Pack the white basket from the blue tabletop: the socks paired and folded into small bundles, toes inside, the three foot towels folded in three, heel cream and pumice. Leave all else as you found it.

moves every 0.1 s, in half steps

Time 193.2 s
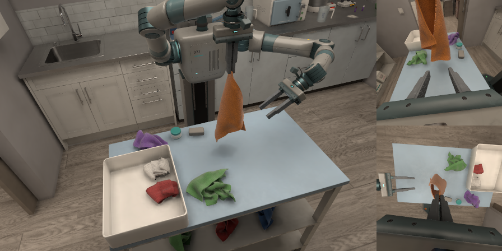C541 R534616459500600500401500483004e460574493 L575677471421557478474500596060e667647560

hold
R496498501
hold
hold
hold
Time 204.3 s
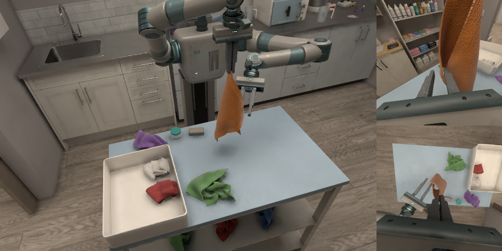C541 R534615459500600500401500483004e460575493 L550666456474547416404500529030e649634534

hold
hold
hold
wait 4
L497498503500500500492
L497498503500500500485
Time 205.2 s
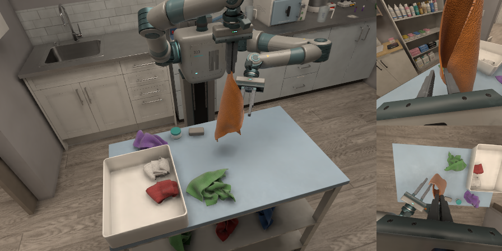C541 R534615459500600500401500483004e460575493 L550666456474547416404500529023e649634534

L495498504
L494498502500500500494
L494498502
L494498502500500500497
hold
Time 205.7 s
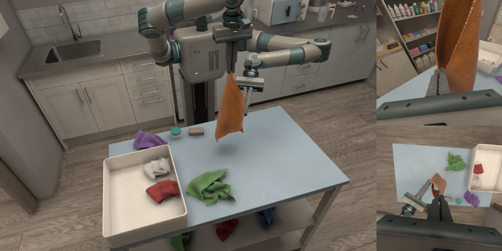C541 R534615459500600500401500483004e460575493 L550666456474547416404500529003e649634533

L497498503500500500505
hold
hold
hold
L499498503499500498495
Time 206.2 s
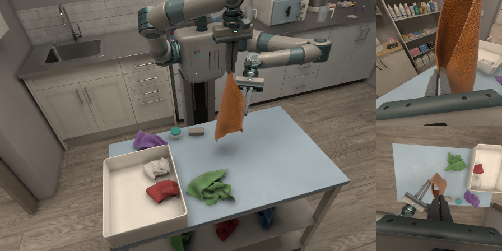C541 R534615459500600500401500483004e460575493 L549666456474547416404500529007e649634533

hold
hold
hold
hold
hold
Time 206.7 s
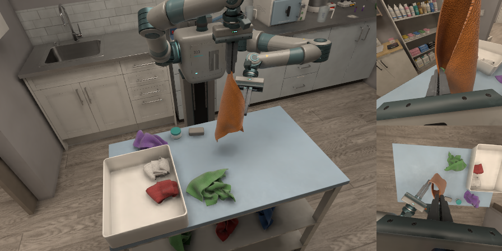C541 R534615459500600500401500483004e460575493 L550666456474547416404500529003e649634533

hold
hold
hold
hold
hold
hold
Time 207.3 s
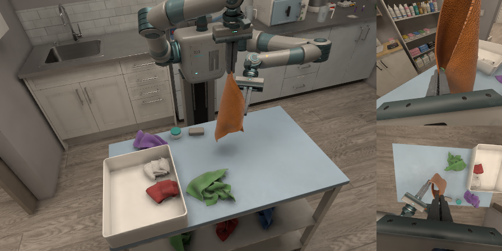C541 R534615459500600500401500483004e460575493 L549666456474547416404500529003e649634533

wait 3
R498502507500494500500 L510498511502506499500
R497506511500486500500 L522498520506514498500
R496508514500482500500 L533496529509520497500
R499510517497480499500 L536492532511524496500
R497510518499480498500 L537490534513524496500
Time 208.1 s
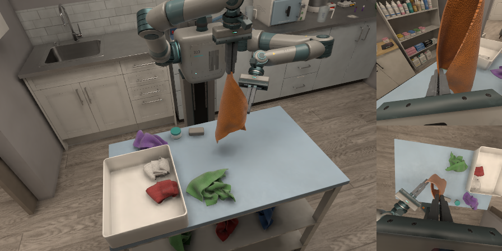C541 R534617461500600500403500475004e459575492 L554666459468551420407500538003e655632542

R497512518499480498500 L535490535515526495500
R496512518500480500500 L533490535516526492500
R498514520500480500500 L533488535516526491500
R497514522500480500500e494504496 L534484537516526491500e522458554
R497514524500480500500 L534482539517526488500
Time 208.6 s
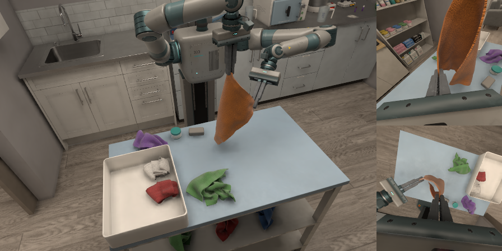C541 R534620464500600499408500461004e456577491 L562664466458561433416500554003e663625555

R498514526500480500500 L533478542519526487500
R499514530500480500500 L532476544518526485500
R499516530500480500500 L530472547520528483500
R500516532500480500500 L530470547522528482500
R501518534502480499500 L529466549521528480500
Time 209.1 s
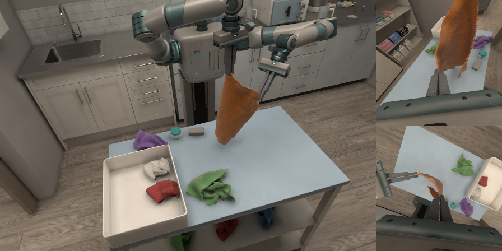C541 R534623470500600499414500448004e454577490 L569659475454573450427500568003e665618563

R501518534502480499500 L529466549520528478500
R499518534502478499500 L527464550520528477500
R499516534500478500500 L527464550520528477500e484462491
R499516534500480500500 L525464549519528475500
R501516534500480500500 L522464547519526475500
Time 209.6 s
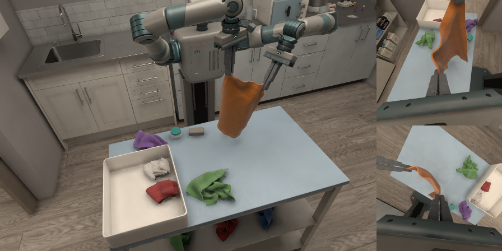C541 R535627476500600500423500436004e452578489 L576653484458586470442500581003e663612563

R500516532500480500500 L522466546516524473500
R500516532500480500500 L521466544516522473500
R497516530500480500500e499506496 L518466542515522474500
R498516532500478500500e499506496 L518466542514522472500
R497514530502478499500e499506496 L516466543514522472500
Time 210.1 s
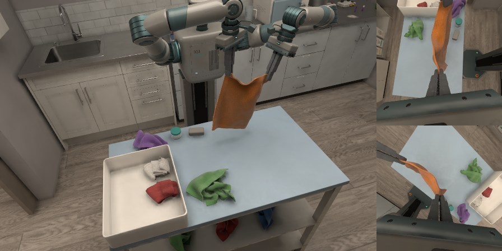C541 R535631482500600499433499426004e452579488 L581646493471595486455500590003e658604560

R498514532502478499500e502510493 L516464543513520470500
R499514530500480500500 L514464542511520471500
R499516530500480500500 L513464540511518471500
R499514530500480500500 L511464540511518471500
R497514530500480500500 L511466539509516472500
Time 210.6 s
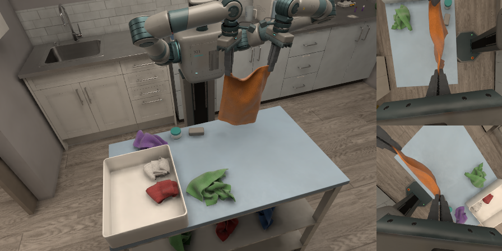C541 R536634488500600500445500417004e452581487 L584639501490599497468500595003e652595557

R497508522500486500500 L505474528508512478500
L503486516
hold
L499498503499502498500
hold
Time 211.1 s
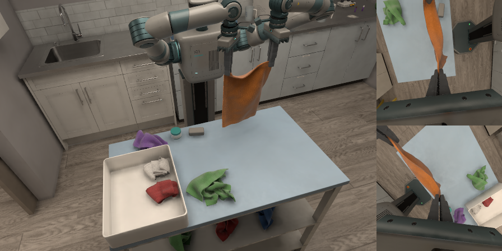C541 R536636491500600500450500413004e452581487 L585636505500600500473500596003e649591556

hold
L497498503
hold
hold
hold
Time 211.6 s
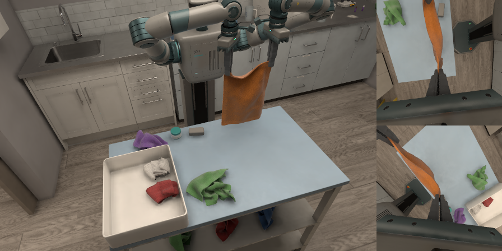C541 R536636491500600500450500413004e452581487 L585636505500600500473500596003e649591556

hold
hold
hold
hold
hold
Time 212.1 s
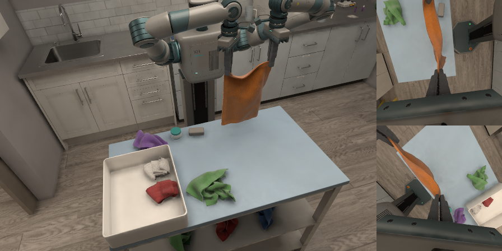C541 R536636491500600500450500413004e452581487 L585636505500600500473500596003e649591556

hold
hold
hold
hold
hold
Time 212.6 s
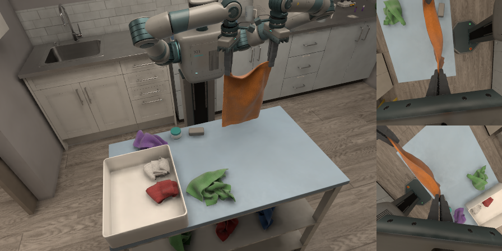C541 R536636491500600500450500413004e452581487 L585636505500600500473500596003e649591556

hold
hold
hold
hold
hold
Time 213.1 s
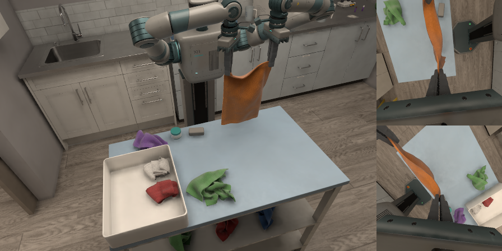C541 R536636491500600500450500413004e452581487 L585636505500600500473500596003e649591556

hold
hold
hold
hold
hold
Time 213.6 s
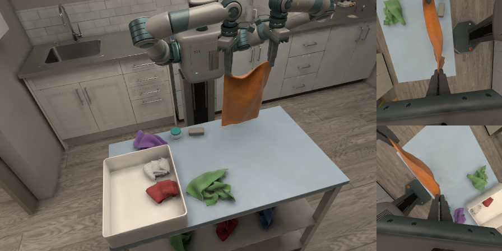C541 R536636491500600500450500413004e452581487 L585636505500600500473500596003e649591556

hold
hold
hold
hold
hold
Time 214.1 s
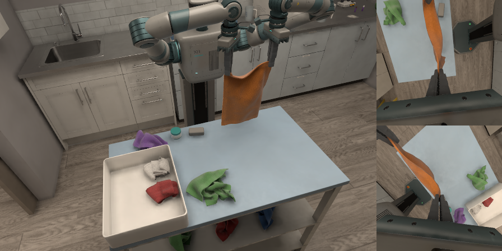C541 R536636491500600500450500413004e452581487 L585636505500600500473500596003e649591556

hold
hold
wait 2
R492506513500494500500 L498504513e504500507
R486512522500490500500 L497510524500502500500e509502514
R482520527500486500500 L500516532
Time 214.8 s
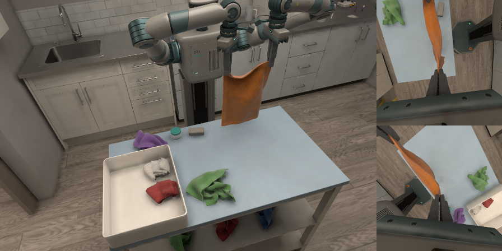C541 R535637493500600500453500412004e451582487 L585637507500600499474500596003e650591557

R484522527500488500500 L499520530
R485526520502490499500 L499522522
R489528512502494499500 L498526513
R495532504e494514489 L499530504
R497534497 L499534498
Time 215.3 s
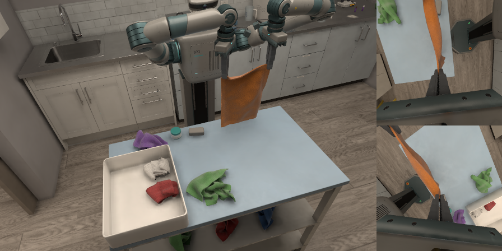C541 R533643495500600500458500409004e449585485 L586643510500600500474500597003e652593559

R501536491 L501536491
R502536487 L502536487500502500500
R506536479 L504536480
R506534473 L506534473
R509532463 L509532463
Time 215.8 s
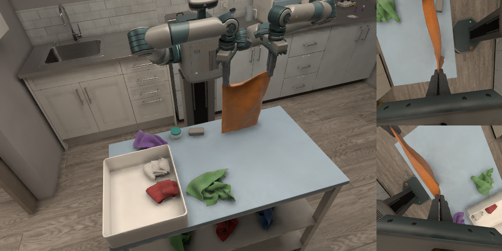C541 R534650491500600500458500409004e450588482 L587650506500600500474500597003e653597557

R509532457 L509532457
R511532452e509528484 L511532452e494518475
R511534450e509528484 L511534450
R511538450e514528485 L511536450
R511540452 L513538451
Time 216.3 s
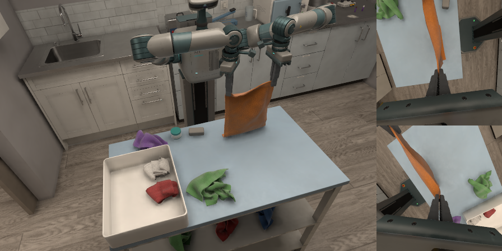C541 R537658481500600501458501409004e452594479 L589658496500600500475500597003e652601552

R513544451 L513544451
R513546449 L513546449
R514550447 L512550448
R512552448 L512550448
R512552448 L512552448
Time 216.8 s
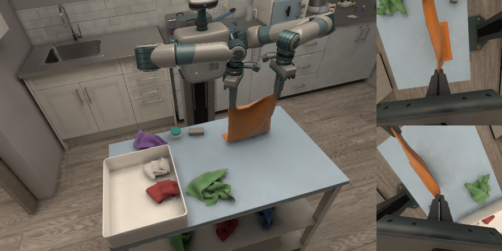C541 R540668470500600501458501409004e454602475 L593668485500600500475500597003e651607546

R513552449 L512552448
R513552449 L513552449
R513552451e519536487 L513552449e488526470
R513550451e520534489 L511548452
R511548452 L511548452
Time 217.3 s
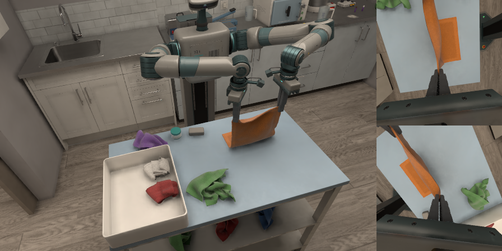C541 R543679459500600501458501409004e458609472 L595679474500600500474499597003e649613540

R512546454 L510546454
R512546454 L510546454
R512546454 L510546454
R511546456 L513544456
R511544456 L511544456
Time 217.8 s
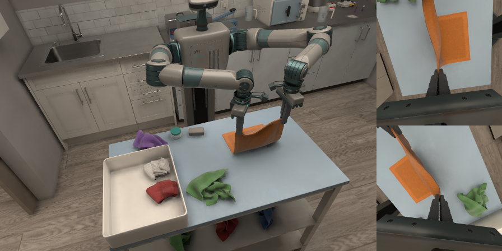C541 R546689450500600501458501409004e462616470 L598689464500600500475500597003e647619535

R509544459 L511544456
R509544459 L509544459
R509544457 L509544459
R509544459 L509544459e478526472
R510540461 L510540461
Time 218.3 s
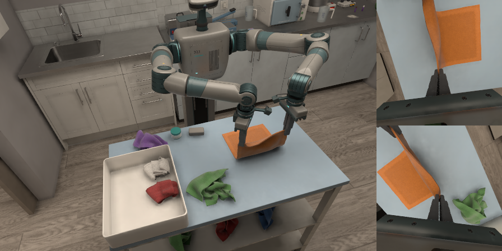C541 R548699441500600501458501409004e467624469 L600698455500600500474500597003e643625529

R506530475 L506528473
R501514485
hold
hold
hold
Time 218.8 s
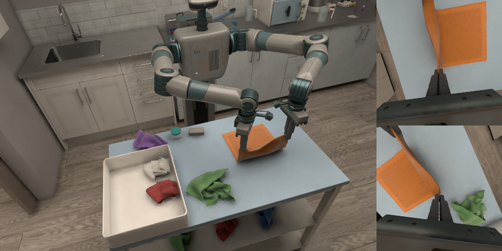C541 R549701438500600500458500409004e469626469 L601701452500600500475500597003e642627527

R499498503
hold
hold
R501498502
hold
hold
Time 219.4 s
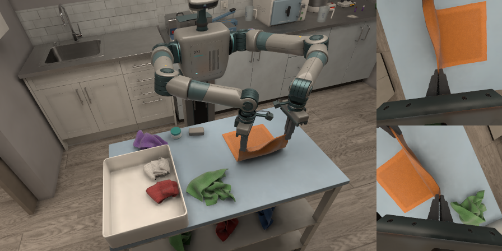C541 R549702438500600500458500409004e470626469 L601701452500600500474500597003e642627527

R499498503
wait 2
R495500510 L497502509
R491504516 L496504520
R487508523 L494510527
R485512526 L494512532499498498500
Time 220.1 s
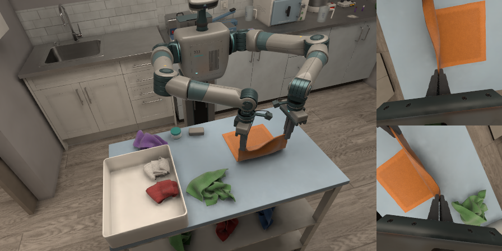C541 R548702440500600500458500409004e468626469 L601702454500600500474500597003e643627529

R487514530 L492516532
R487518530499498498500e489500497 L492518534
R487522532e489502497 L491524535
R489526535500496500500e487508498 L489528537
R488532540500496500500 L486532540
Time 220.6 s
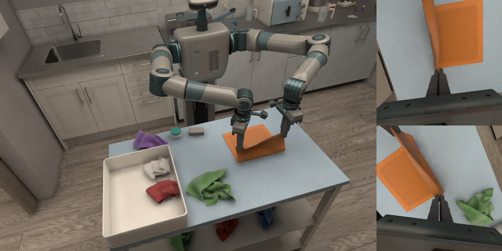C541 R546707446501600500459500409004e464626468 L600707461501600499473501596003e646629532

R488538540500494500500 L486536540
R488538540500494500500 L488538540
R487538538500492500500 L489538537e508516506
R488536534500492500500 L490536533
R491536528 L491534530
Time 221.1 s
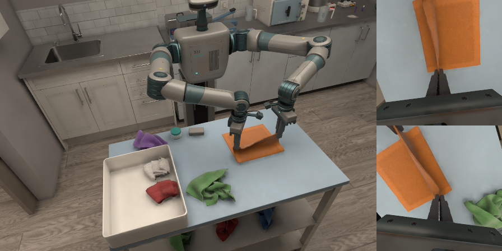C541 R544714453500600499463500407004e461630468 L598715468501600499473501596003e649632534

R492536526500494500500 L492534526
R492534522 L491532522
R492530522500496500500 L492530520
R493526517 L493528517
R494524515 L494524515
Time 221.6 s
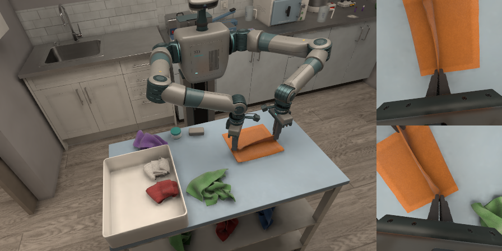C541 R543722457500600499466500406004e460633467 L596722473501600500473501596003e651635535

R496522512 L496522512
R495520510 L495518510
R497516509 L497516509
L498510507
R497506505
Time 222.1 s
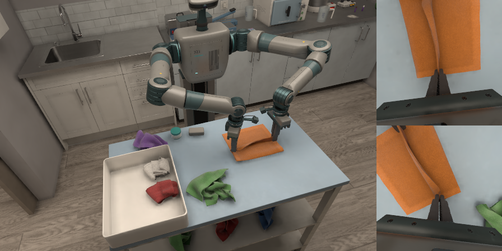C541 R542726459500600500466500406004e460636467 L596726474501600500473501596003e651638536

R499502503
hold
hold
hold
R501498508500498500506 L496500508500500500510
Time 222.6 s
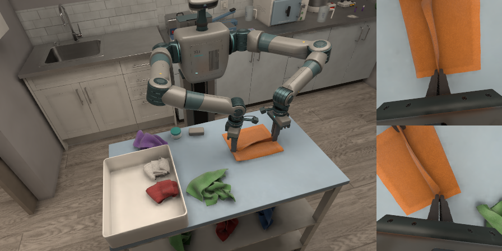C541 R542726459500600500466500406005e460636467 L596726475500600500473501596004e651638536

R503498514500498500515 L494500513501500502516
R504498518 L493498517
R504498518500500500509 L495496516501500502510
R503498514 L495496516
R502500512500500500510 L494498513502500499509
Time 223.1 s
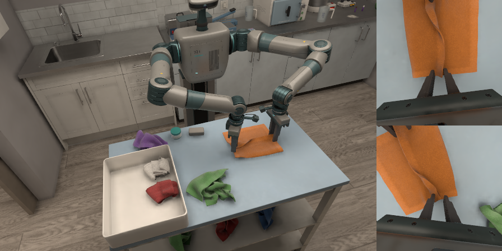C541 R543726462500600500467500406038e461636467 L595726478499600500473500596038e653638537

R501500508 L495498510
R499500509
L497498505
hold
R499498503
